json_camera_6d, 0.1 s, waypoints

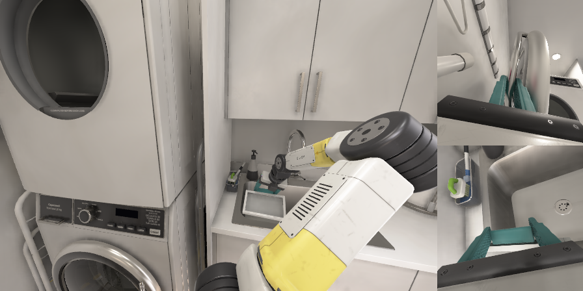R 234 236 804, -12 64 76, 95 29 -8, 78. L -944 -77 24, -1 -93 37, 100 -2 -1, 18. Head -32 15. Camera 1450, 0 -96 -27
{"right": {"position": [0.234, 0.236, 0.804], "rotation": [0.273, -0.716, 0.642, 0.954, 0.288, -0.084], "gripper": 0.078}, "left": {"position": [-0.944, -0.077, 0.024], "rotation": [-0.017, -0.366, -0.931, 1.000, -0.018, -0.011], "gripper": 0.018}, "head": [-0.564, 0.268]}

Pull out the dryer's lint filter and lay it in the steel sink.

{"right": {"position": [0.271, 0.254, 0.893], "rotation": [0.284, -0.647, 0.708, 0.949, 0.296, -0.109], "gripper": 0.068}, "left": {"position": [-0.945, -0.078, 0.021], "rotation": [-0.001, -0.355, -0.935, 1.000, -0.014, 0.005], "gripper": 0.000}, "head": [-0.550, 0.261]}
